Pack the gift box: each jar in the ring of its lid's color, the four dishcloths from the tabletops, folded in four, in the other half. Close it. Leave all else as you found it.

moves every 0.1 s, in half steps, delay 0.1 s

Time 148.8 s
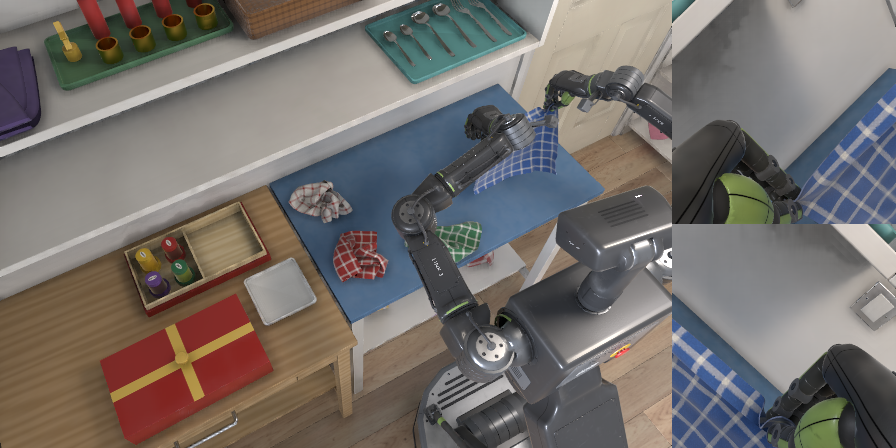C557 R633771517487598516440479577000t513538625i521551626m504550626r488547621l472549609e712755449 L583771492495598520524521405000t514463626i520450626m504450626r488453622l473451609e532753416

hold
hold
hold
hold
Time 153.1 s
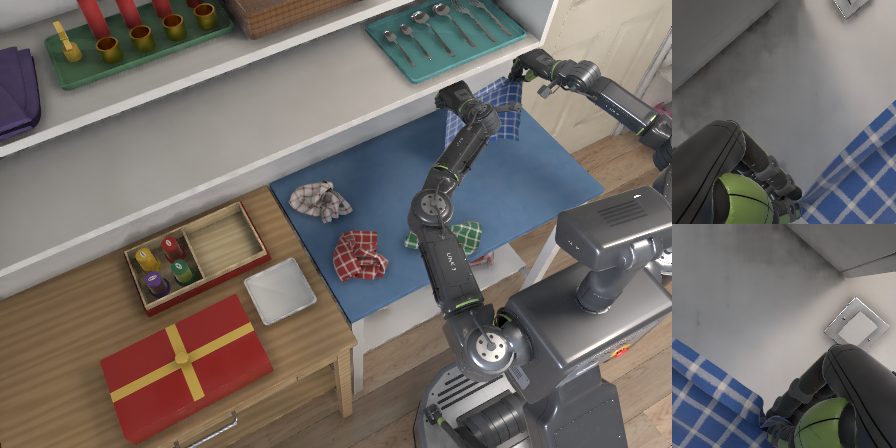C557 R617778552473588538450453573000t513538625i521551626m504550626r488547621l472549609e694760462 L567777527485588545527547416000t513461625i520450625m504450626r488453622l473451609e541753419

R503510488 L503510488
R506520483 L504520482
R507530479 L507530477
R508536475 L510536476
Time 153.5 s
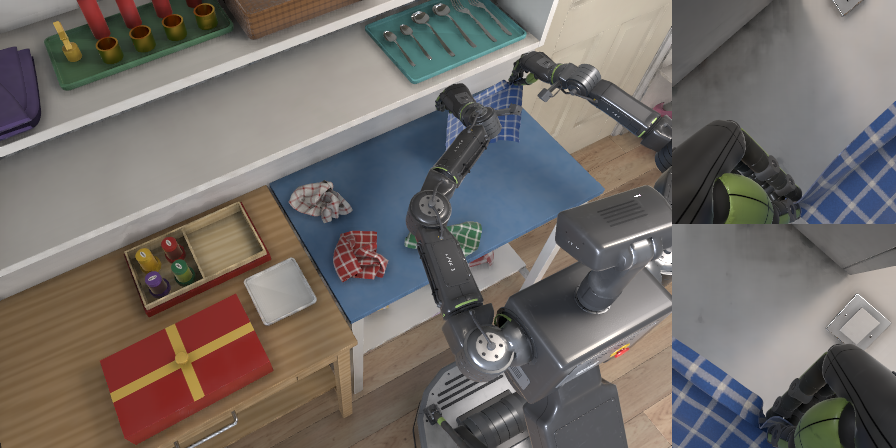C557 R618780550473588539450453573000t513538625i521551626m504550626r488547621l472549609e696761461 L568780526485588545527547416000t513461625i520450625m504450626r488453622l473451609e539754418

R511538472 L511538472e490514500
R511536470 L511536470e488510497
R514532468e524506485 L512532468
R514532466499500498500 L512532466499500498500
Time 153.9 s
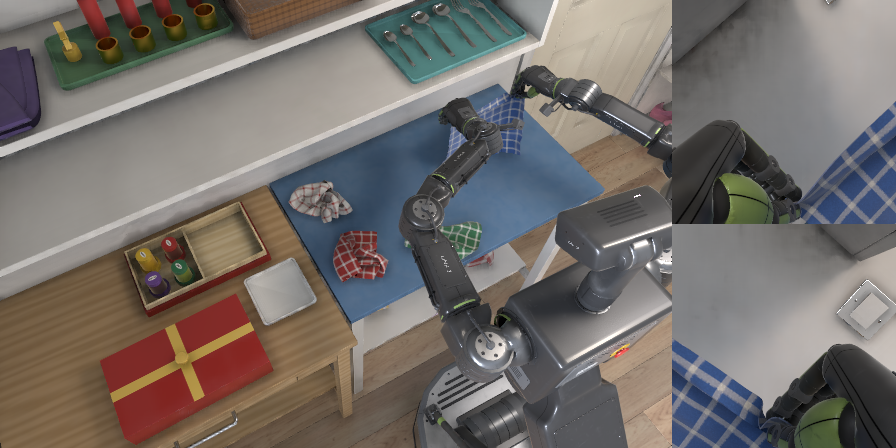C557 R620789545473588539450453573000t513538625i521551626m504550626r488547621l472549609e701764458 L570788521485588545527547416000t513461625i520450625m504450626r488453622l473451609e536757417

R514530466497500497500 L514532464497500497500
R514530464 L514532464494500499500
R514528464497500497500 L514528464e494530501
R514528464497500497500e510500492 L516526465496500499500e494538499
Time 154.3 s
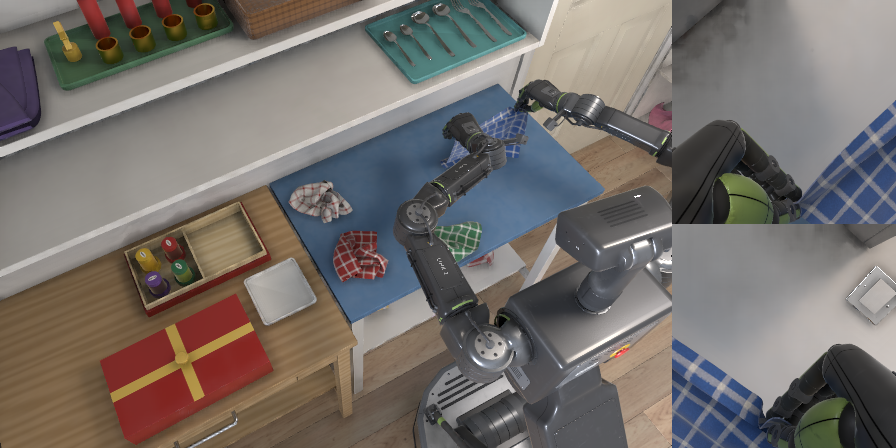C557 R624796539475589537450455574000t513538625i521551626m504550626r488547621l472549609e707765454 L574796514486589543528545415000t513461625i520450625m504450626r488453622l473451609e533760417

R515528462497500497500e521502482 L516528465496500499500
R517526463496500499500e523508479 L514528464496500499500
R517528463496500499500 L515528462497500497500
R514528464497500497500 L515528462497500497500
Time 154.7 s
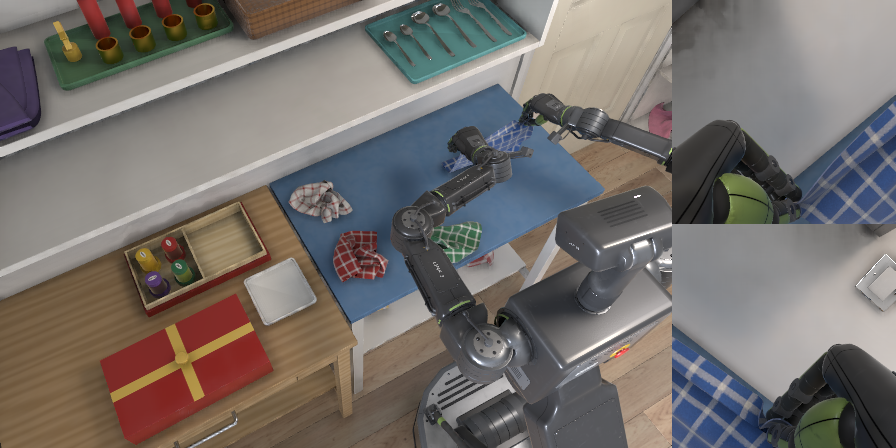C557 R627802531476591535449458575000t513538625i521551626m504550626r488547621l472549609e712766450 L577802507487590541528543414000t513461625i520450625m504450626r488453622l473451609e531766416

R514528464497500497500 L514526464496500499500
R515528462497500497500 L515528462496500499500
R517528463497500497500 L517528463496500499500
R515526462 L517526463496500499500
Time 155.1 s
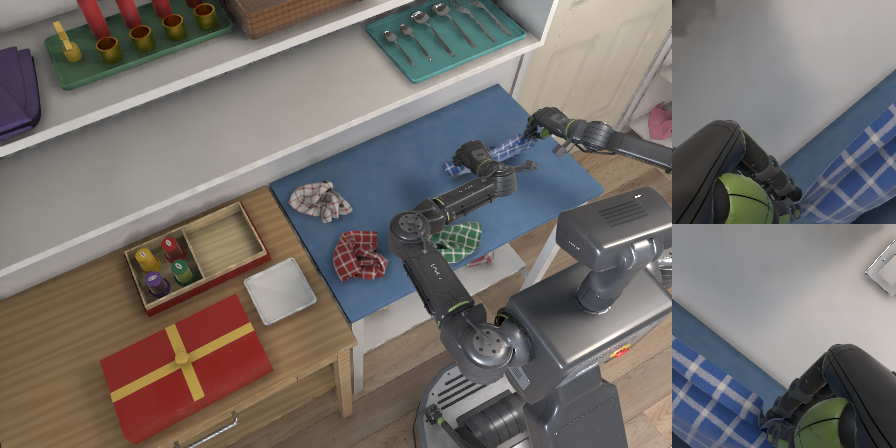C557 R631809524478592533449460576000t513538625i521551626m504550626r488547621l472549609e716767445 L581809499488592538529540413000t513461625i520450625m504450626r488453622l473451609e530770415

R517526463497500497500 L517526463496500499500e504508501
R517524463495500497500 L515524462496500499500
R517524461495500497500 L515524460494500499500
R515524460495500497500 L515524460492500498500
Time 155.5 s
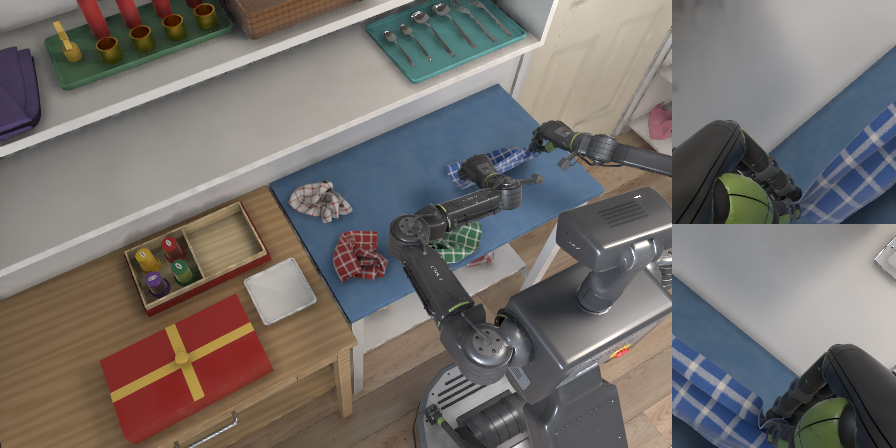C557 R635815516479593530448463577000t513538625i521551626m504550626r488547621l472549609e720767441 L585815492489593536529538412000t513461625i520450625m504450626r488453622l473451609e530772415

R515522460495500497500 L517522461492500498500
R517522461495498495500 L517520461494500499500
R517522461495498495500 L517520461495500497500
R517520461495500497500 L517522461493500496500
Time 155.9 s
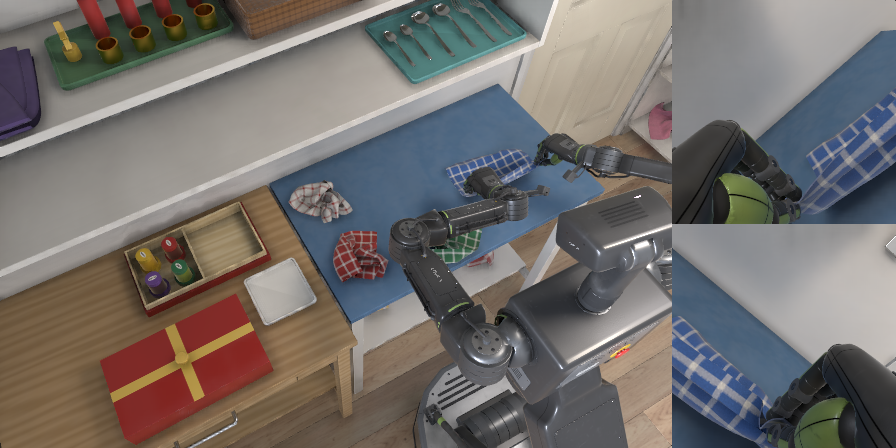C557 R639821508482595527447468578000t513538625i521551626m504550626r488547621l472549609e724767437 L589820483490594531529533410000t513461625i520450625m504450626r488453622l473451609e530776415

R514518464495500497500 L514518464494500499500e508506502
R514516468495500497500 L514516466494500499500
R511514472497500497500 L511512472
R509512478497500497500 L507512477496500499500
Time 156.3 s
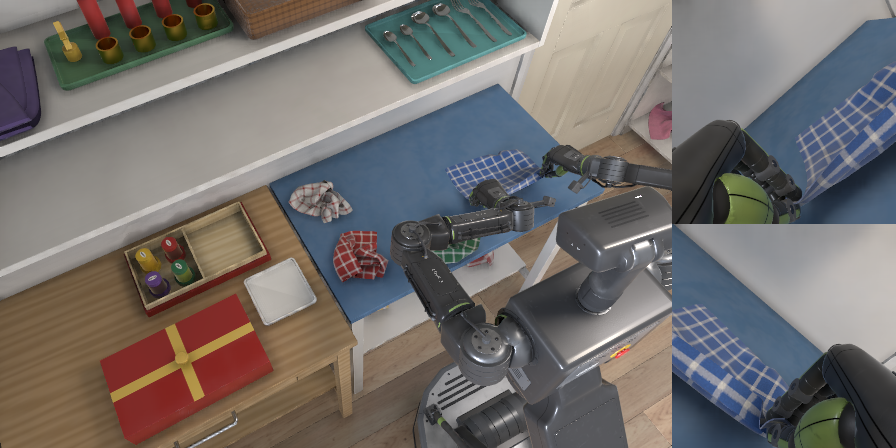C557 R642825501484596523446472579000t513538625i521551626m504550626r488547621l472549609e726766433 L592825476491596527530529409000t513461625i520450625m504450626r488453622l473451609e531778415

R506508481 L506508483496500499500
R505504487 L505504487
L502500492
hold
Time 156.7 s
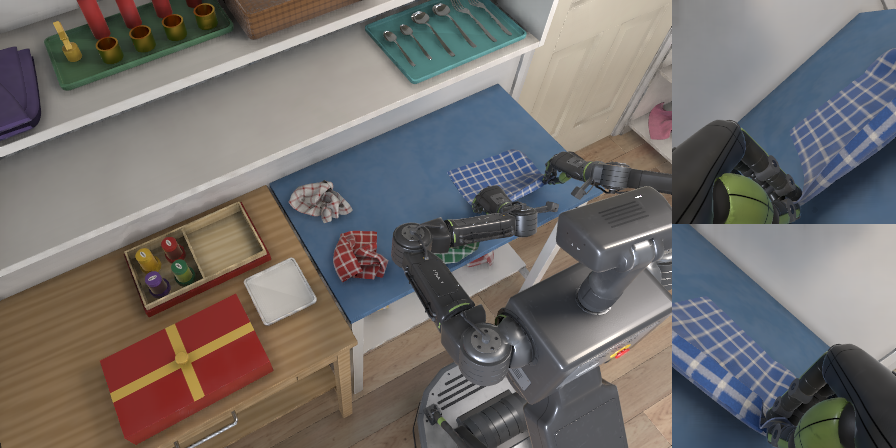C557 R644827497485596522446474580000t513538625i521551626m504550626r488547621l472549609e728765431 L594827473492597525530526408000t513461625i520450625m504450626r488453622l473451609e532780415

hold
hold
R497492503499502498500 L494494507500502500500
R493486511499504498500 L492488517498504500500
R492482519499504498500 L488482526496504499500
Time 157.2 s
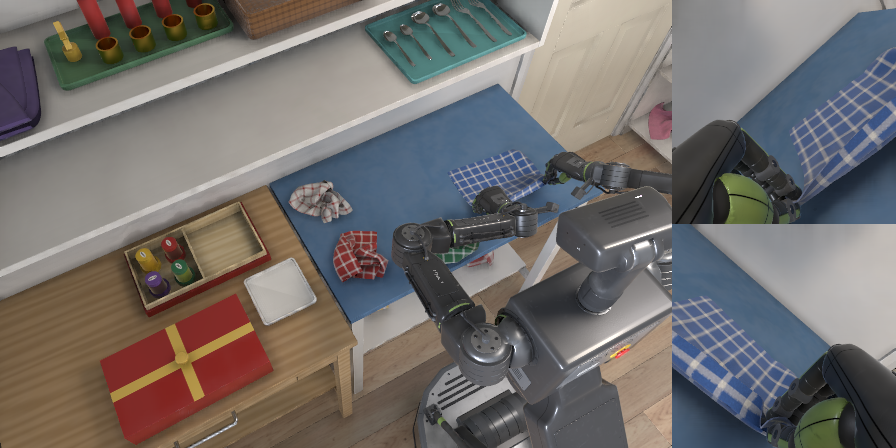C557 R644827497486597521446475580000t513538625i521551626m504550626r488547621l472549609e727765431 L594827473492597525529526408000t513461625i520450625m504450626r488453622l473451609e532780414

R490478524497506497500 L486478532496506499500
R490478526497506497500 L484478535496506499500
R490478526497506497500 L483478537496506499500e497476503
R489480528497504497500 L485480538497504497500
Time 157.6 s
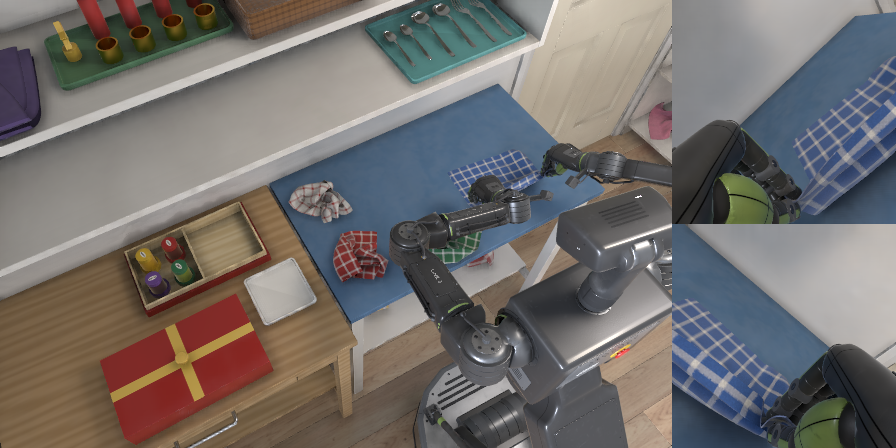C557 R642824502488597519449478583000t513538625i521551626m504550626r488547621l472549609e725766435 L591823480494597522526523406000t513461625i520450625m504450626r488453622l473451609e530777414

R488482532495504497500 L485482538497504497500
R488486534495502497500 L488488536494502499500
R488488534497500497500 L488488536494500499500
R491492531497500497500 L490490533494500499500
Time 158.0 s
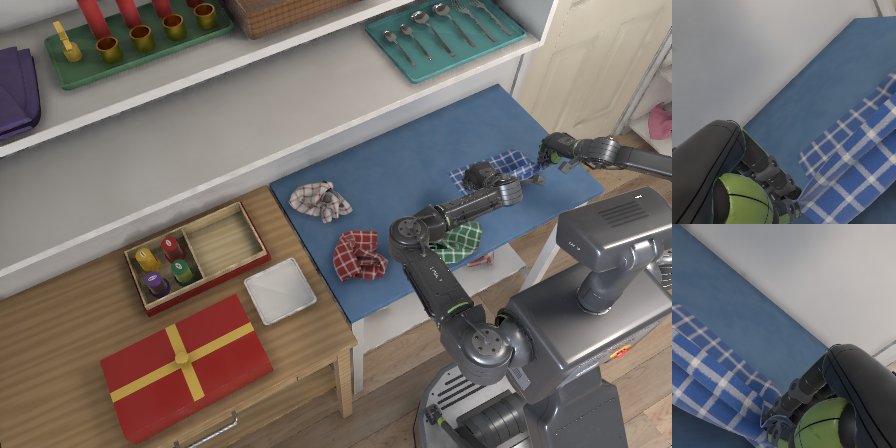C557 R640820510491598516451482585000t513538625i521551626m504550626r488547621l472549609e721767441 L588820488496598518524519405000t513461625i520450625m504450626r488453622l473451609e530774415

R492492527497500497500 L492492527496500499500
R493492521497500497500e483492521 L492494519498500500500
R493494513e489494512 L493496513498500500500
R497494505 L497496505
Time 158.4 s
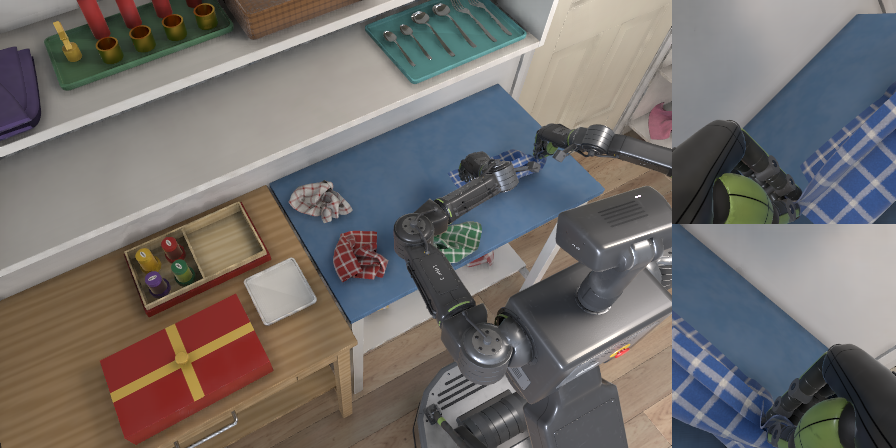C557 R638820516493599512450486585000t513538625i521551626m504550626r488547621l472549609e716767445 L587819495497599514524515404000t512461625i520450625m504451626r488453622l473451609e533773416

hold
hold
hold
hold
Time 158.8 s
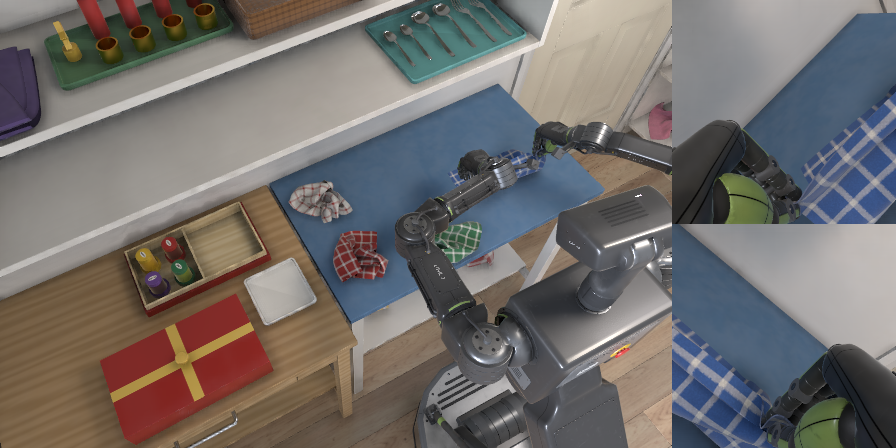C557 R638819517493599512450486586000t513538625i521551626m504550626r488547621l472549609e716767446 L586819496497599514524514404000t512461625i520450625m504451626r488453622l473451609e534772416

L497498497
R497498495 L497498495 B500499500
R495498495 L495498495 B501498500
R496498493 L496498493 B501497500
R496498493 L494498492 B501496500
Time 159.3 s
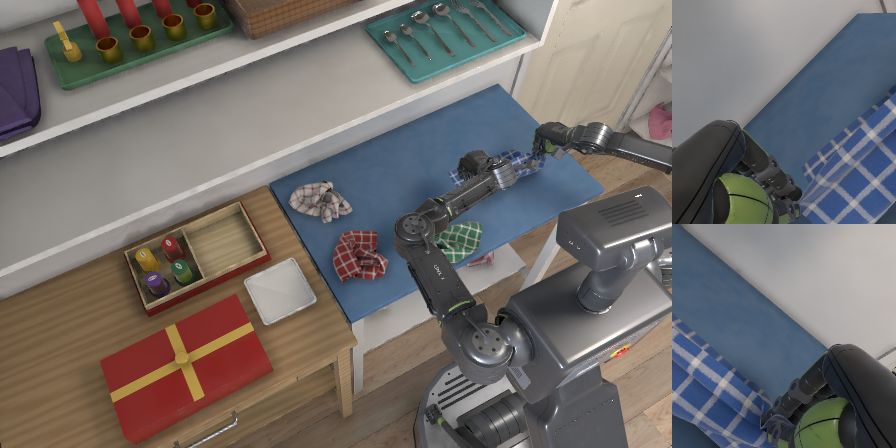C557 R638819517493599512450486586000t513538625i521551626m504550626r488547621l472549609e716767446 L586819496497599514524514404000t512461625i520450625m504451626r488453622l473451609e533773417

R494496490 L492498490 B502496500
R493496488 L491496488 B502495500
R489498487 L489496487 B502494500
R487498487 L487498487 B503492500
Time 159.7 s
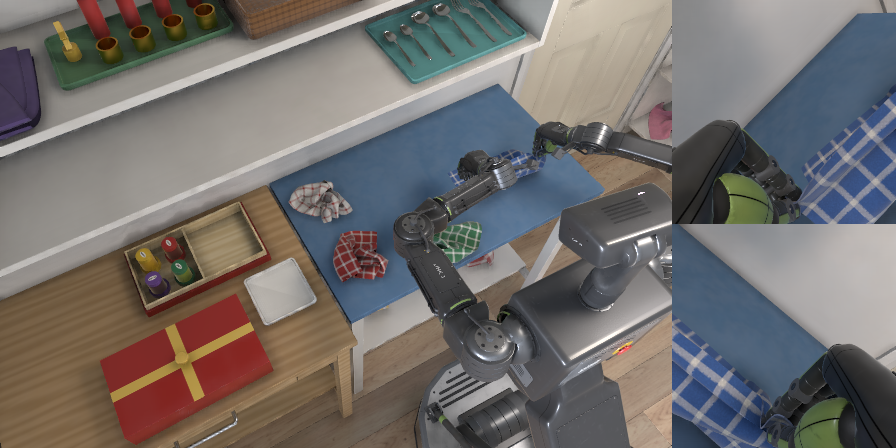C557 R638819517493599512450486586000t513538625i521551626m504550626r488547621l472549609e717767448 L586819495497599514524514404000t512461625i520450625m504451626r488453622l473451609e533773417

R487496485 L487498485 B503492500
R487498485 L487498487 B503491500
R486498482 L483496484 B503490500
R484496482 L484496480 B504490500
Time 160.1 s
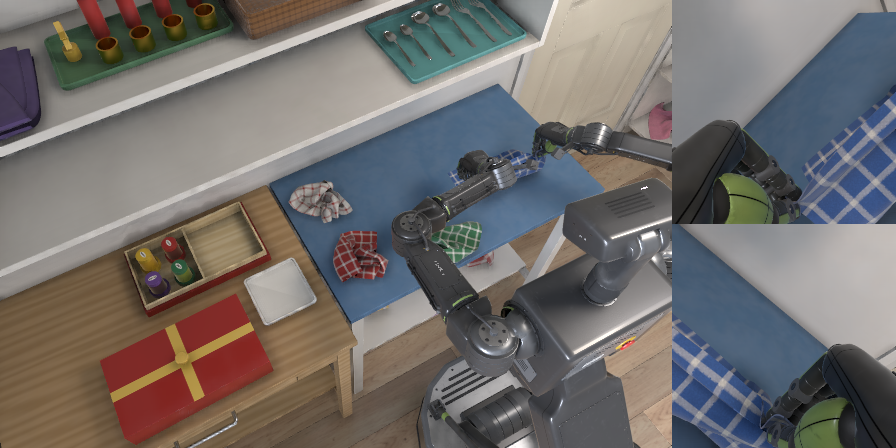C557 R638819517493599512450486586000t513538625i521551626m504550626r488547621l472549609e719768451 L586819496497599514524514404000t512461625i520450625m504451626r488453622l473451609e532773418

R482498479 L482498479e479494491 B504489500
R480498479 L480498481 B504488500
R482498479 L480498479 B504487500
R481496477 L483498477 B505487500
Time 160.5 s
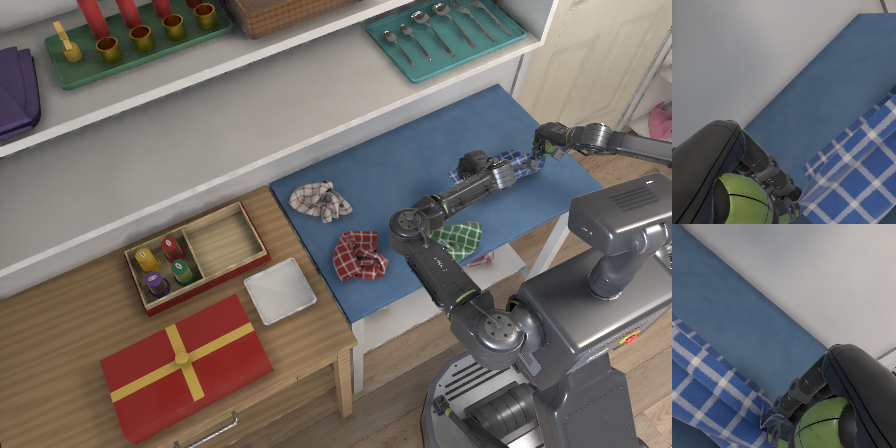C557 R638819517493599512450486586000t513538625i521551626m504550626r488547621l472549609e722769456 L586819496497599514524514404000t512461625i520450625m504451626r488453622l473451609e531772420

R479496477 L479498477 B505487500
R477498476 L477498476 B505486500
R477498474 L475498476 B505485500
R479498475498500500500 L477498474 B506485500
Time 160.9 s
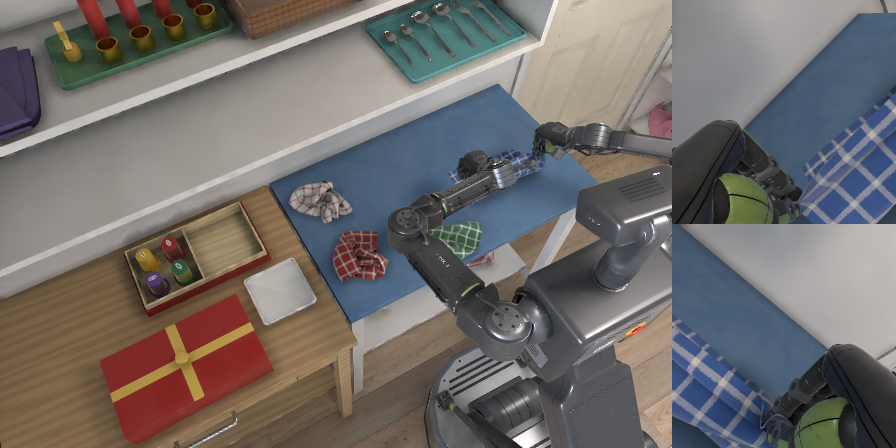C557 R638819517493599512450486586000t513538625i521551626m504550626r488547621l472549609e724769461 L586819495497599514524514404000t512461625i520450625m504451626r488453622l473451609e530773421

R479498475 L477498474 B506485500
R475496474 L475498474 B506485499
R475498474e487498511 L473498473e475494482 B505484499
R476496472 L474498471e472490479 B506484500
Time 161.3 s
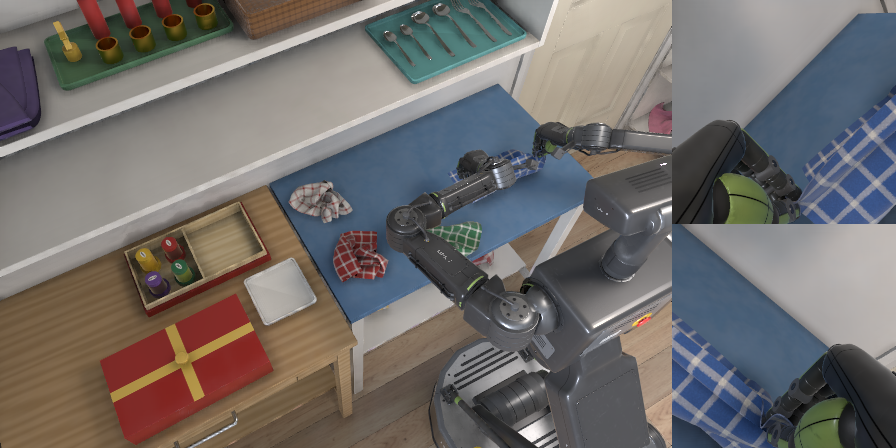C557 R638819517493599512450487586000t513538625i521551626m504550626r488547621l472549609e727770468 L586819496497599514524514404000t512461625i520450625m504451626r488453622l473451609e529773422

R476496472 L476498472e476496480 B506483501
R476498472 L475498474 B506483500
R475500474 L473498473 B506483500
R476498472 L475498474 B506484500
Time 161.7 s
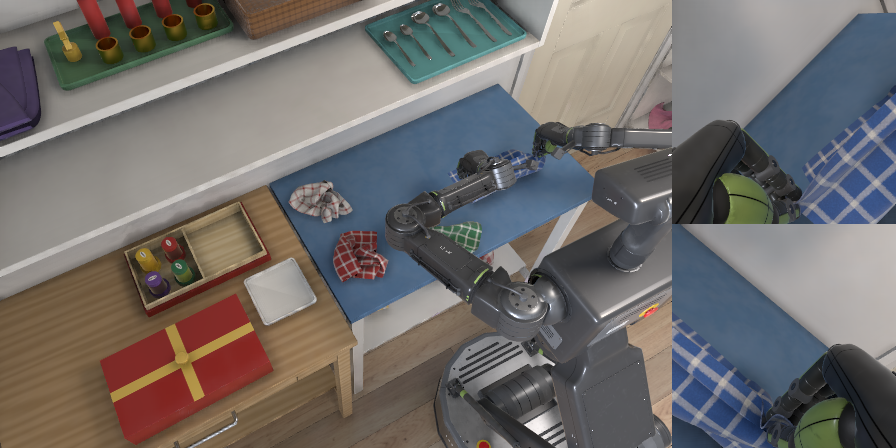C557 R638819517493599512450486586000t513538625i521551626m504550626r488547621l472549609e729770476 L586819495497599514524514404000t512461625i520450625m504451626r488453622l473451609e529772423

R474498471 L473498473 B506484500
R476498472 L474498471 B506484500
R476498472 L476498472 B506484500
R475498474 L475498474 B505484500
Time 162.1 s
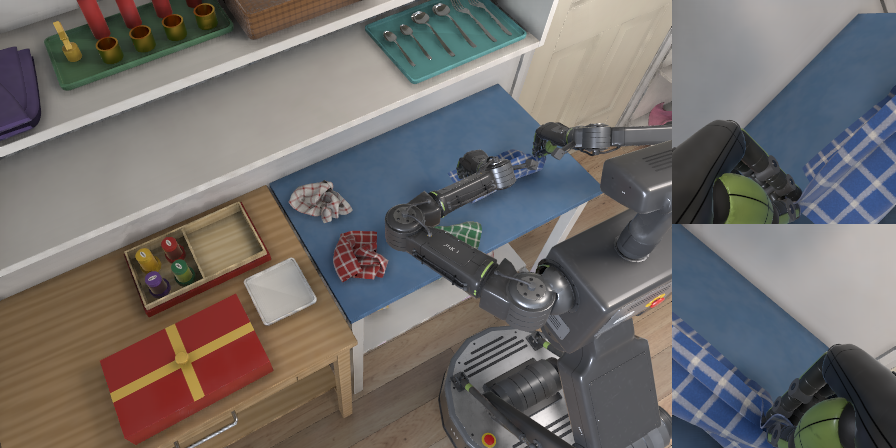C557 R638819516493599512450486586000t513538625i521551626m504550626r488547621l472549609e730771485 L586819495497599514524514404000t512461625i520450625m504451626r488453622l473451609e529773423

R475498474 L475496476 B505484499
R477496474 L475496474 B506484500
R479496477 L477498474e481494475 B506485500
R477498476 L477500476e481492475 B505486500
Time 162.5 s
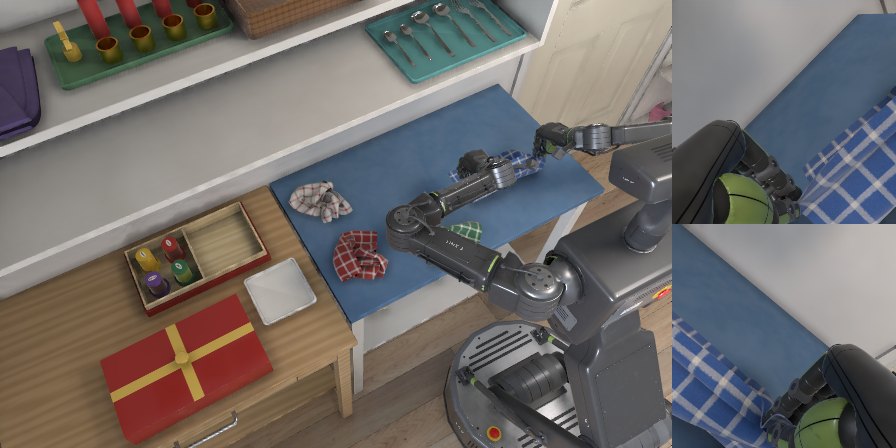C557 R638819516493599512450486586000t513538625i521551626m504550626r488547621l472549609e730773492 L586819495497599514524514404000t512461625i520450625m504451626r488453622l473451609e529773422

R479498475 L479498477 B505486500
R479498475 L479498477 B505486500
R480498479 L481498477 B505487500
R482498479 L480498479 B504488500
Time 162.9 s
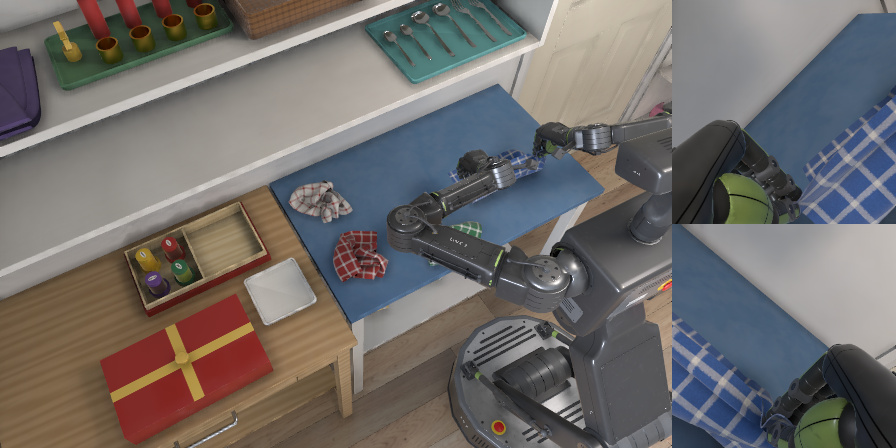C557 R638819516493599512450486586000t513538625i521551626m504550626r488547621l472549609e730774500 L586819495497599514524514404000t512461625i520450625m504451626r488453622l473451609e530772422

R482498479 L482498479 B504488500
R484498480 L484498482 B504489500
R486498482 L484498482 B504490500
R487498485 L485498484 B503491500
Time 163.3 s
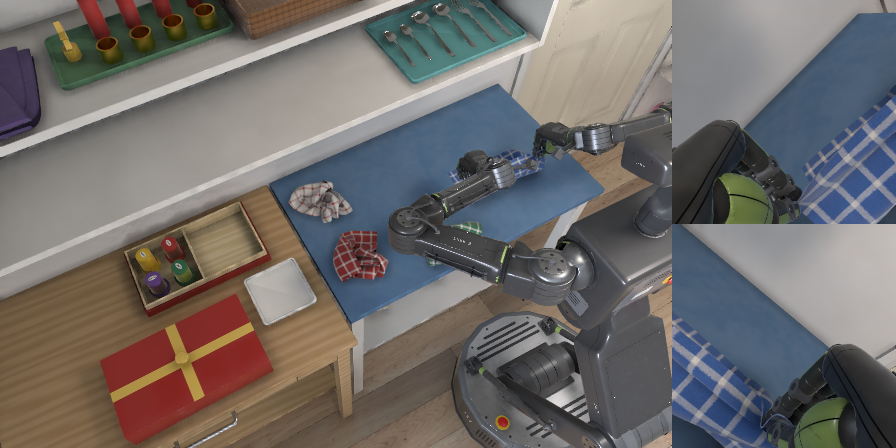C557 R638819516493599512450486586000t513538625i521551626m504550626r488547621l472549609e729775506 L586819495497599514524514404000t512461625i520450625m504451626r488453622l473451609e531772420

R487498485 L487498485 B503491500
R489498485 L487498485 B503492500
R489498487 L489498487 B503493500
R490498489 L490498489 B502494500
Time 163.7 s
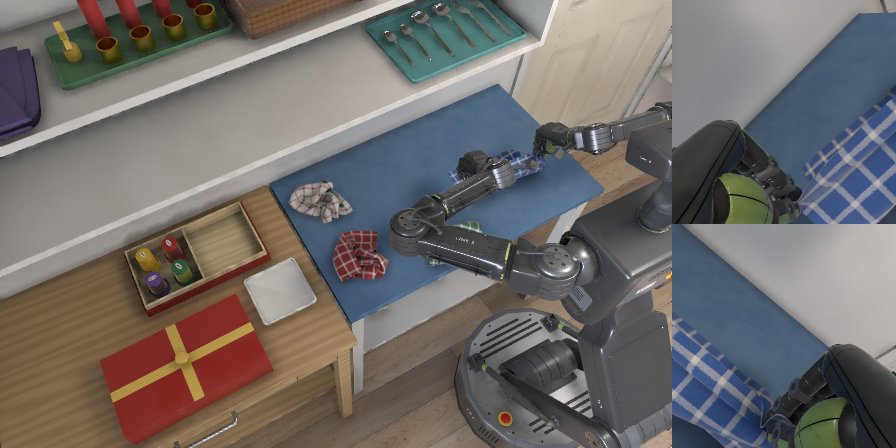C557 R638819516493599512450486586000t513538625i521551626m504550626r488547621l472549609e728776510 L586819495497599514524514404000t512461625i520450625m504451626r488453622l473451609e531772419

R492498490 L492498490 B502494500
R494496490 L494498490 B502495500
R496498493 L496498493 B502496500
R497498495 L495498495 B501497500
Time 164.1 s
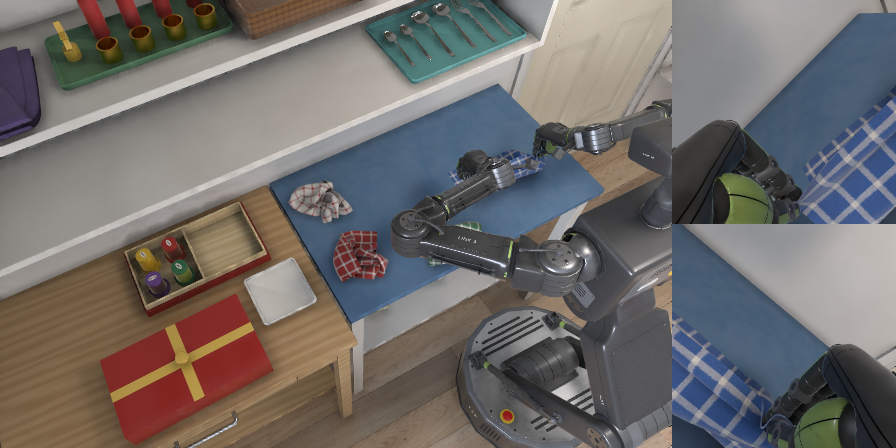C557 R638819516493599512450486586000t513538625i521551626m504550626r488547621l472549609e727776513 L586819495497599514524514404000t512461625i520450625m504451626r488453622l473451609e532772418

R499498496 L497498495
L499498496
hold
hold
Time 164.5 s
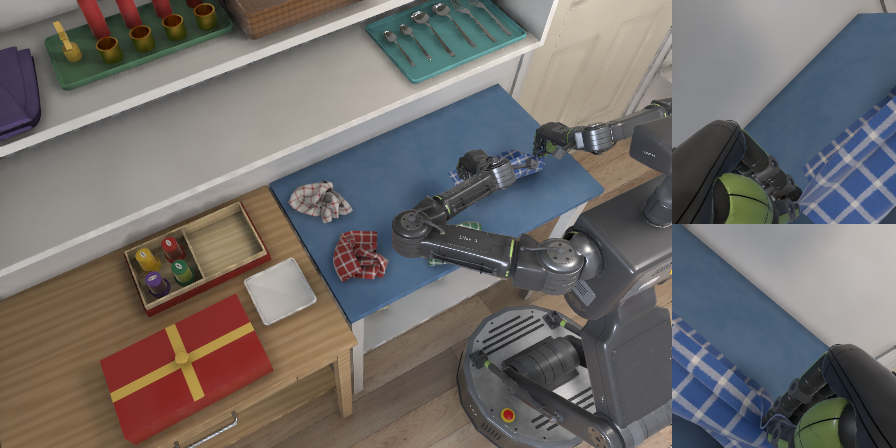C557 R638819517493599512450486586000t513538625i521551626m504550626r488547621l472549609e727776513 L586819496497599514524514404000t512461625i520450625m504451626r488453622l473451609e532771418

hold
R500498498
R500498498
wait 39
R499502506498500500500 L498502508498500500500
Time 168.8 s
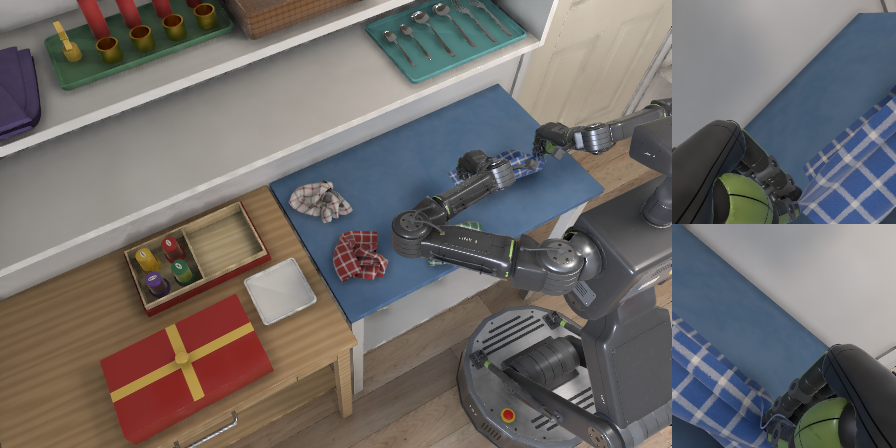C557 R638819516493599512450486586000t513538625i521551626m504550626r488547621l472549609e726776513 L586819495497599514524514404000t512461625i520450625m504451626r488453622l473451609e532772418

R497508514 L494508517496502499500
R495512521497502497500 L492512525496502499500
R494514525495504497500 L491514529496502499500
R494514527495502497500 L491516531494502499500
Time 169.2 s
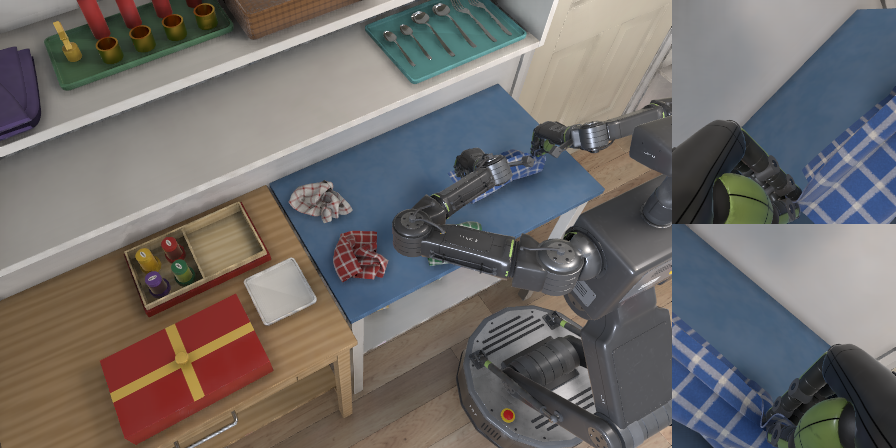C557 R637821519494599510451488586000t513538625i521551626m504550626r488547621l472549609e726777513 L585821499497599512523512404000t512461625i520450625m504451626r488453622l473451609e533772419

R494514527495502497500 L491516531494502499500
R496516528 L491516531494502499500
R494518527496502499500 L491518529494502501500
R494520525495502497500 L492518527494502501500
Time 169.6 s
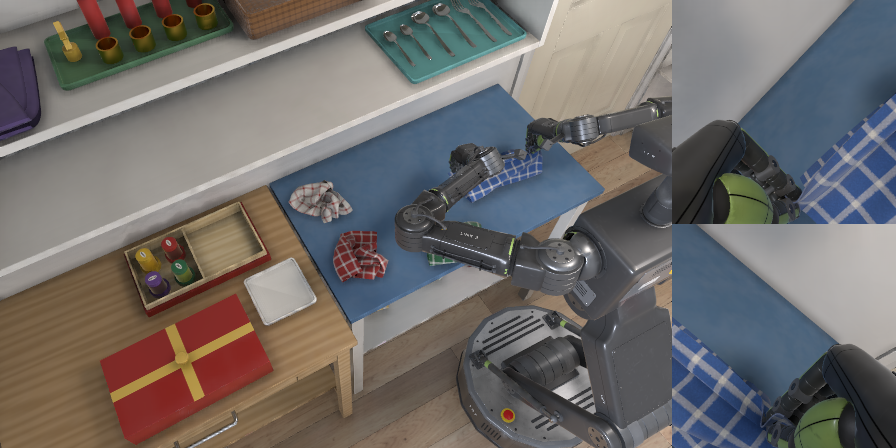C557 R635825525497600506452493587000t513538625i521551626m504550626r488547621l472549609e725777514 L582825506499600507522507403000t512460625i520450625m504451625r488453622l473451609e535773423

R495520523495502497500 L492520527494502499500
R495522523495502497500 L490524524494502499500
R493526523495500497500 L491526522494502499500e512506519
R493526521495500497500 L491526521494500499500e512504519
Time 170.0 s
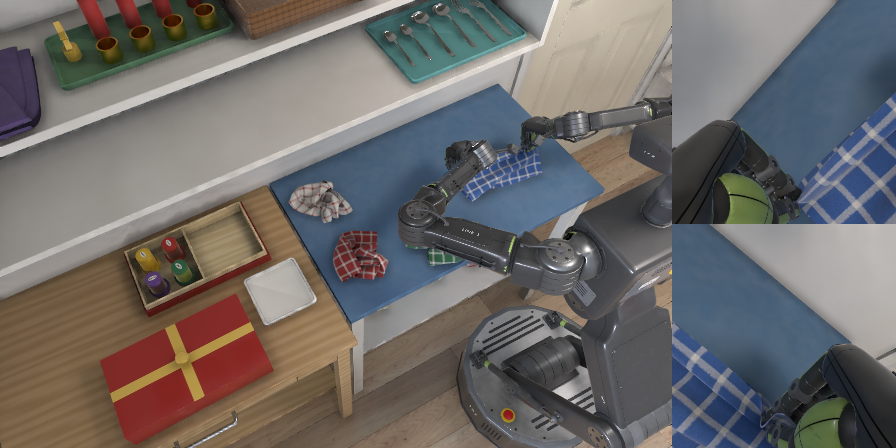C557 R634830531499600502453498588000t513538625i521551626m504550626r488547621l472549609e723779514 L580830512500600502520502402000t512460625i520450625m504451625r488453622l473451609e537775427

R494528519494500499500 L494528519494500499500e512504519
R494528517494500499500 L494530517496500499500e512510517
R496528516497500497500 L494528517496500499500
R497524514497500497500 L494524515496500499500
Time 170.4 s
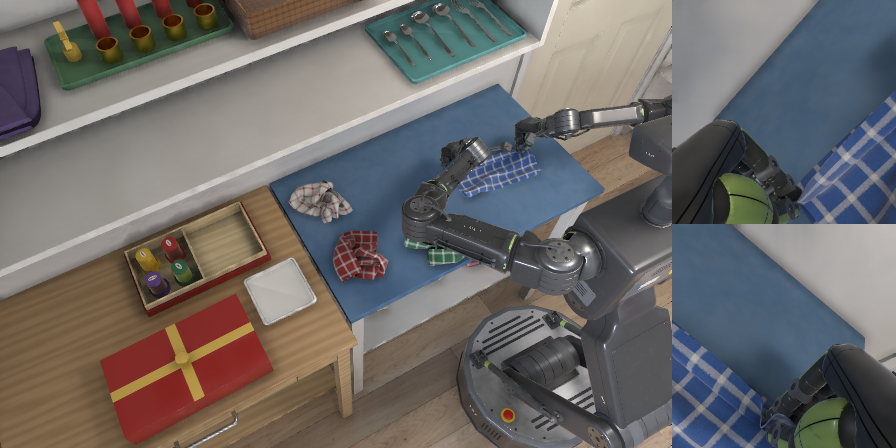C557 R632836535501600497453503588000t513538625i521551626m504550626r488547621l472549609e720781514 L579837516501600497520497402000t512460625i520450625m504451625r488453622l473451609e540776431

R495520511497500497500 L495520511496500501500
R496516509 L496514507496500501500
R498512508498500500500 L497510505
L499504504
